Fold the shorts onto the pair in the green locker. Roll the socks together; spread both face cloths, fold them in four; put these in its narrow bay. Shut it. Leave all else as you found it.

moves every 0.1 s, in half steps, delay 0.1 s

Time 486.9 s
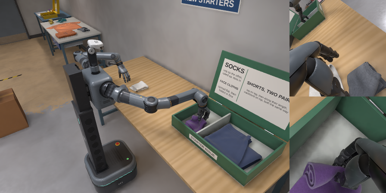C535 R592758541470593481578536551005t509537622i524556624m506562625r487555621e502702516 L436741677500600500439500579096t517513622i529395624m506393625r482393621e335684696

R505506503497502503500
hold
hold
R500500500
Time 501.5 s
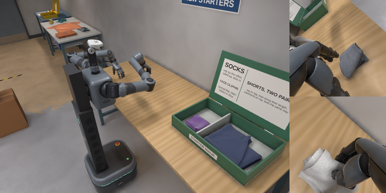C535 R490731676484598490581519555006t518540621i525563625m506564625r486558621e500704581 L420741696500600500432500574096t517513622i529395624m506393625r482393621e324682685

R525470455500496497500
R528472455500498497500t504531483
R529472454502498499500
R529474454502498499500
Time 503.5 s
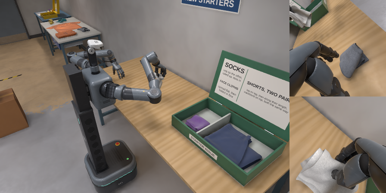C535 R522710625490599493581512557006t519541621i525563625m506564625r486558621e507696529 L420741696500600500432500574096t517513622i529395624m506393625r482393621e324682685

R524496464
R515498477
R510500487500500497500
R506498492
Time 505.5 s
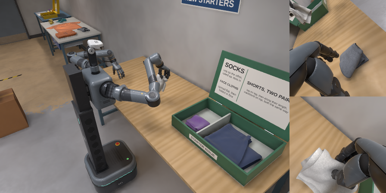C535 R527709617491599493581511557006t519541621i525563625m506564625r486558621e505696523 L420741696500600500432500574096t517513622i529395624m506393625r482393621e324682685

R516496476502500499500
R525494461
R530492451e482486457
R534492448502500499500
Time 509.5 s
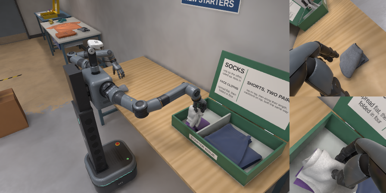C535 R583733534489599493583513555006t519541621i525564625m506564625r486558621e486693493 L420741696500600500432500574096t517513622i529395624m506393625r482393621e324682685

Rr500498500
Rt504532482i498474489
hold
hold
hold
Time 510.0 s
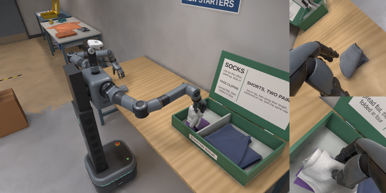C535 R583733534489599492583514554006t519541621i525563625m506564625r487557622e486693493 L420741696500600500432500574096t517513622i529395624m506393625r482393621e324682685

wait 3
R497504497
R496510495500500503500
R495518494497500505500
R496522495495500507500
R500526497495500507500
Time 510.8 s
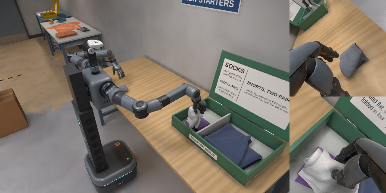C535 R582736533486599491582517554006t519541621i525563625m506564625r487557622e486694493 L420741696500600500432500574096t517513622i529395624m506393625r482393621e324682685

R504526502494500508500
R510526505495500510500
R512522508496500508500
R515522508495500507500
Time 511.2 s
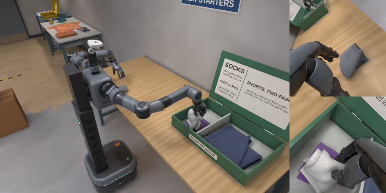C535 R583742533480597488581523553006t518540621i525563625m506563625r487557622e490699498 L420741696500600500432500574096t517513622i529395624m506393625r482393621e324682685

R515522511494500508500
R515522511495500507500
R515520511495500504500
R515520511495500504500
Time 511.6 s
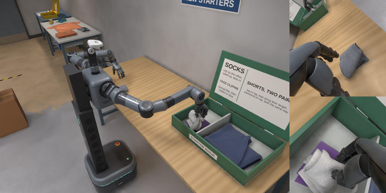C535 R586746535475596485580529552006t518540621i525563625m506563625r487557621e495702504 L420741696500600500432500574096t517513622i529395624m506393625r482393621e324682685

R516520513495498507500
R517518511495498507500
R517518511497500505500 L500500500
R517518511497500505500
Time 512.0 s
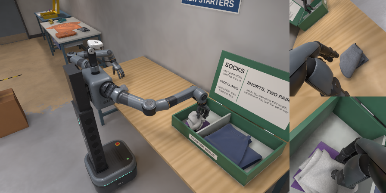C535 R590750537471594481579535551006t518540621i525562625m506563625r487557621e500704513 L420741696500600500432500574096t517513622i529395624m506393625r482393621e324682685

R516516513495500504500
R512512511497500503500t504534481
R508508506497500503500
R505504503m500485493
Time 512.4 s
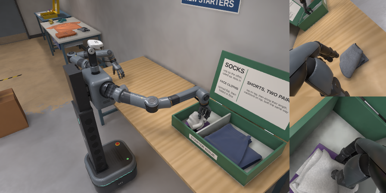C535 R593753539468592480578538550006t518540621i525562625m506563625r487557621e503704521 L420741696500600500432500574096t517513622i529395624m506393625r482393621e324682685

R504502502r500498500
hold
hold
Rr500499499
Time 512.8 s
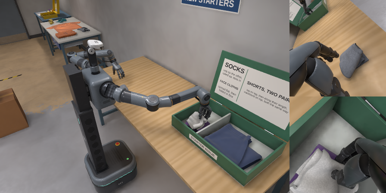C535 R594754540468592479578539550006t518540622i525562625m506563625r487556621e504704522 L420741696500600500432500574096t517513622i529395624m506393625r482393621e324682685

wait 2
R500498500
R501494502500498503500
R504488502
R505486503
R505486503498500501500
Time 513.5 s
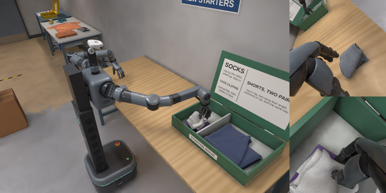C535 R594752540467592479577539551006t518540622i525562625m506563625r487556621e505703525 L420741696500600500432500574096t517513622i529395624m506393625r482393621e324682685

R507488505497500503500
R508490504
R510490505
R508492504
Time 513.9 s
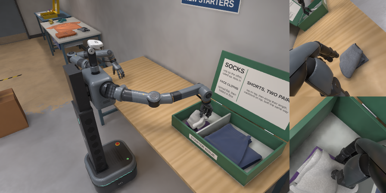C535 R596750541466591478576541550006t518540622i525562625m506563625r487556621e507700531 L420741696500600500432500574096t517513622i529395624m506393625r482393621e324682685

R505494503
R503496500
R503498500
hold
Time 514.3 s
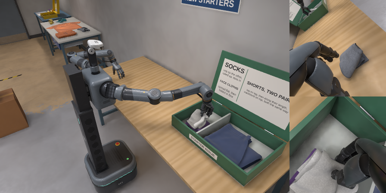C535 R597749541466591478576541550006t518540622i525562625m506563625r487556621e508699535 L420741696500600500432500574096t517513622i529395624m506393625r482393621e324682685

hold
hold
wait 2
R505500503505506496500
R509504508508510491500
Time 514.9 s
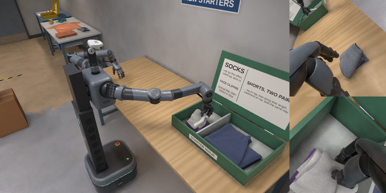C535 R597749541466591478577541550006t518540622i525562625m506563625r487556621e508699534 L420741696500600500432500574096t517513622i529395624m506393625r482393621e324682685

R509510508507510489500
R508514504505506490500
R505516503505502493500
R503514503503502495500t504533482m500486494
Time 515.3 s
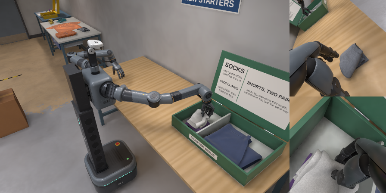C535 R600751543472595484582533547006t518540621i525562625m506563625r487556621e506703528 L420741696500600500432500574096t517513622i529395624m506393625r482393621e324682685

R503508503502500496500t503525488i498480492m500489495r500501500
R503504500503500497500t500506498i499492498m500495498r500504500
R505500503505500496500t499488502i500504500m500504499r499509500
R508500506503500495500t499491502i500500499m500499499r500505500
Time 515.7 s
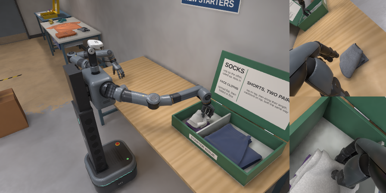C535 R600753543474596486583529547009t518538622i525563625m506564626r486559621e505704526 L420741696500600500432500574096t517513622i529395624m506393625r482393621e324682685

R511498509502498493500t499487501i501505499m500504499r499508500
R513498510504496492500t499493501i500502500m500501500r500502500
R516496510505496490500t500490500i501507500m500506500r499507500
R517494511507496489500t500498500i500502500m500502500r500502500
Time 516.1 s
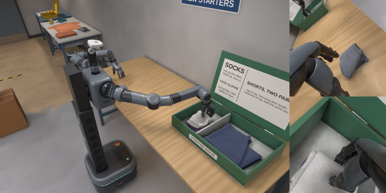C535 R603753545479597488584524549026t516524624i525567625m506567624r486567621e505704527 L420741696500600500432500574096t517513622i529395624m506393625r482393621e324682685

R517490511508494488500t500496499i501507500m500507500r499507500
R517488511508494488500t500492500i501510500m500511500r499511500
R515478508510496487500t500491500i501510500m500511500r499511500
R511468507510496484500
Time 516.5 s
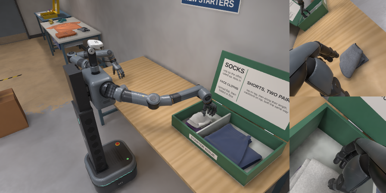C535 R607750548488599493583514553043t517517624i526577625m506577625r485577621e505704526 L420741696500600500432500574096t517513622i529395624m506393625r482393621e324682685

R506456500508498485500
R499446498508500488500
R492436494508500488500e481486450
R485432489508500488500
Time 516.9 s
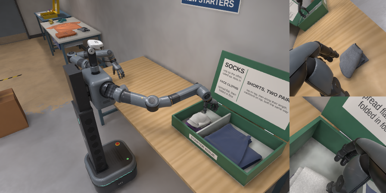C535 R608740549499600499584501555051t517513624i527580624m506581625r484581621e502703517 L420741696500600500432500574096t517513622i529395624m506393625r482393621e324682685

R481430487506500492500
R481436487505500496500
R489460493
R496488498
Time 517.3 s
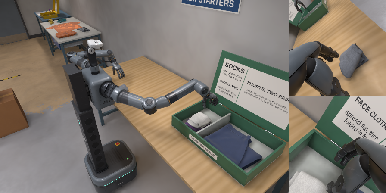C535 R605726546505600503583494555051t517513624i527580624m506581625r484581621e499700510 L420741696500600500432500574096t517513622i529395624m506393625r482393621e324681685

R500500500
hold
B499500500
B491500500
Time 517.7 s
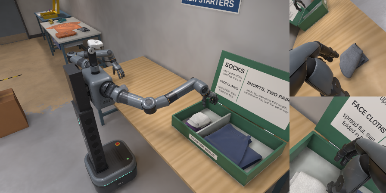C535 R605726546504600503583495555051t517513624i527580624m506581625r484581621e499700510 L420741696500600500432500574096t517513622i529395624m506393625r482393621e324681685

B476500500
B461500499
B451500498
B447500498
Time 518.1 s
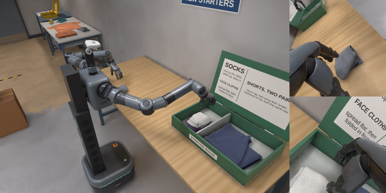C535 R595726541504600503583495555051t517513624i527580624m506581625r484581621e486700502 L410741691500600500432500573096t517513622i529395624m506393625r482393621e312681678

B451500498
B462500498
B477500499
hold
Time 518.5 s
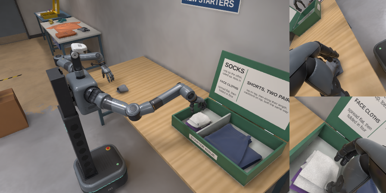C535 R578725529505600503584494555051t517513624i527580624m506581625r484581621e472700493 L393740680501600500432500574096t517513622i529395624m506393625r482393621e298681669

hold
hold
hold
hold
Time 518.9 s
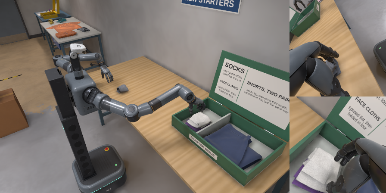C535 R578726529504600503584495555051t517513624i527580624m506581625r484581621e472700493 L394741680500600500433500574096t517513622i529395624m506393625r482393621e298681669

hold
hold
hold
hold
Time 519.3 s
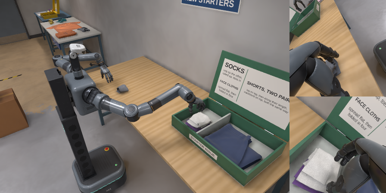C535 R578726529504600503584495555051t517513624i527580624m506581625r484581621e472700493 L393741680500600500432500574096t517513622i529395624m506393625r482393621e298681669

hold
R490488506500496500500 L516500500
R479476515498492501500 L536502499
R467464523497490503500 L557504496
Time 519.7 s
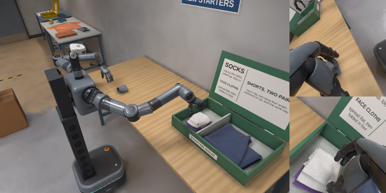C535 R576724530504600503582495556051t517513624i527580624m506581625r484581621e471699492 L395741680500600500432500574096t517513622i529395624m506393625r482393621e300679672

R458456531497486503500 L569504494
R450454534498484504500 L564504493
R446458538498484504500 L557506493
R443462541500486503500 L547506494
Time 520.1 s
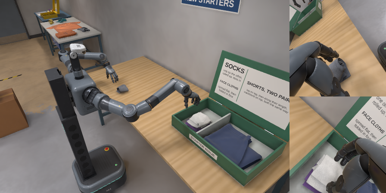C535 R567716537502600501576498564051t517513624i527580624m506581625r484581621e469696488 L409742678500600500432500574096t517513622i529395624m506393625r482393621e313672681

R441468542501486502500 L540506492
R441472542501486502500 L536506493
R441472542498486501500 L533506493
R441474545500488503500 L530506493
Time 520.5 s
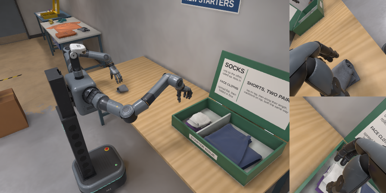C535 R554709546502600501569498572051t517513624i527580624m506581625r484581621e466694484 L418743677500600500432500574096t517513622i529395624m506393625r482393621e322668685

R441476545500488503500e491484489 L528506492
R439480546501488502500 L525506492
R439478546500488500500 L522508495
R441480548500486500500 L519508494
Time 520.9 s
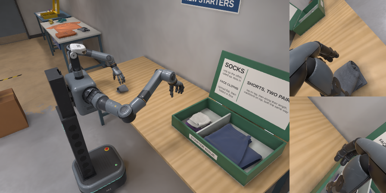C535 R541704555501600501563499578051t517513624i527580624m506581625r484581621e464692482 L423745675500600500432500574096t517513622i529395624m506393625r482393621e328665687

R441482548500486503500 L516510494
R441486548500488503500 L513510497
R441486548501488502500 L510510497
R439486549501488502500 L509512495
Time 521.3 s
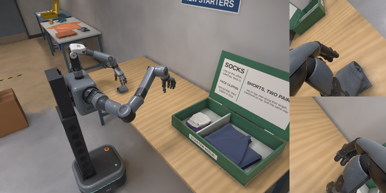C535 R528701566500600500555500583051t517513624i527580624m506581625r484581621e464691482 L427747674500600500432500574096t517513622i529395624m506393625r482393621e332664688

R439486549500488500500 L507514496
R440490550500488500500 L506516498e517490501
R440490550501488502500 L506518498e515494503
R442490549501488502500 L506518498
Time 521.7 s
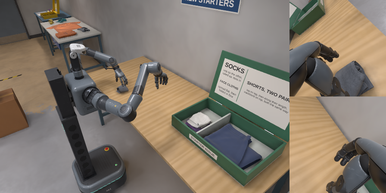C535 R515699576500600500547500588051t517513624i527580624m506581625r484581621e466691484 L428750674500600500432500574096t517513622i529395624m506393625r482393621e335663689

R443492548500488500500 L503520497
R457494539500490500500 L502516499
R472496526 L500510500e500508503
R483498514501496502500 L500506500
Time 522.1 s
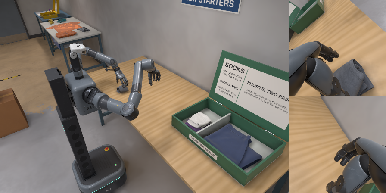C535 R505697585500600500541500591051t517513624i527580624m506581625r484581621e469692488 L429754673500600500432500574096t517513622i529395624m506393625r482393621e337664689

R488498508
hold
R498500501 L500500500
hold
